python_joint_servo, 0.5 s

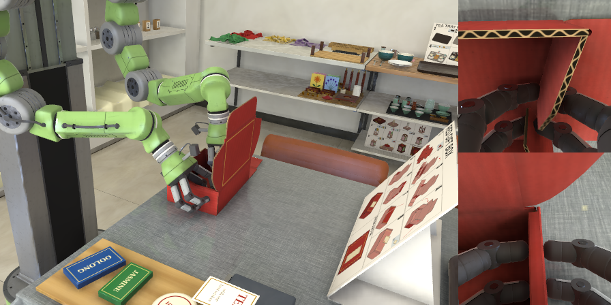R joints -24 -32 49 79 146 59 -78, 541 -66 23, 74 5 -67, 4 -100 -3, 9, tips 19 -11 128, 18 14 128, -18 16 129, -18 -11 127. L joints -12 -13 42 81 134 123 61, 489 118 20, 19 1 -98, -3 100 1, 0, tips 20 11 145, 18 -2 141, -18 -8 144, -18 6 144. Torso joints 656. Base. Camera 948 -790 551, -40 81 -42, 88 47 6
right.servo_j([-0.410, -0.559, 0.847, 1.371, 2.540, 1.023, -1.358])
right.gripper.move(0.009)
right.move_thumb(0.019, -0.011, 0.128)
right.move_index(0.018, 0.014, 0.128)
right.move_middle(-0.018, 0.016, 0.129)
right.move_ring(-0.018, -0.011, 0.127)
left.servo_j([-0.218, -0.232, 0.729, 1.413, 2.345, 2.150, 1.058])
left.gripper.move(0.000)
left.move_thumb(0.020, 0.011, 0.145)
left.move_index(0.018, -0.002, 0.141)
left.move_middle(-0.018, -0.008, 0.144)
left.move_ring(-0.018, 0.006, 0.144)
torso.move(0.656)
base.move(0.000, 0.000, 0.000)

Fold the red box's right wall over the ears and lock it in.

right.servo_j([-0.470, -0.672, 0.956, 1.496, 2.416, 1.233, -1.363])
right.gripper.move(0.029)
right.move_thumb(0.019, -0.022, 0.130)
right.move_index(0.018, 0.024, 0.130)
right.move_middle(-0.018, 0.023, 0.131)
right.move_ring(-0.018, -0.022, 0.130)
left.servo_j([-0.212, -0.222, 0.691, 1.411, 2.371, 2.124, 1.072])
left.move_thumb(0.020, -0.007, 0.136)
left.move_index(0.018, 0.019, 0.129)
left.move_middle(-0.018, 0.009, 0.137)
left.move_ring(-0.018, -0.010, 0.136)
base.move(0.000, 0.000, 0.001)
